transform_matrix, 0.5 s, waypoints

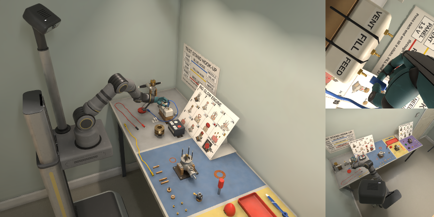R 623 111 131, 59 -75 -30, 78 62 -1, 1, tips 14 30 90, 15 47 92, 6 38 53. Base. Camera -25 -1198 1108, 34 75 -57, 92 -40 2
matrix: -0.189 0.783 0.592 0.623 0.230 0.622 -0.749 0.111 -0.954 -0.005 -0.298 0.131; gripper: 0.001; thumb: 0.014 0.030 0.090; index: 0.015 0.047 0.092; middle: 0.006 0.038 0.053
base: 0.000 0.000 0.000

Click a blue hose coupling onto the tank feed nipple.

matrix: -0.191 0.783 0.592 0.623 0.231 0.622 -0.748 0.110 -0.954 -0.006 -0.299 0.123; thumb: 0.018 0.053 0.075; index: 0.022 0.025 0.072
base: 0.000 0.001 0.000
